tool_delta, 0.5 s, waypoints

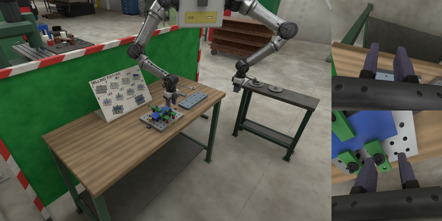R 32 738 1155, 0 100 0, 79 0 61, 37. L 512 699 1275, 0 100 0, -60 0 -80, 28. Base. Camera 1739, 0 57 82, 100 1 0

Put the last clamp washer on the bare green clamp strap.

R554576535500500585505 L500500500 B500500500
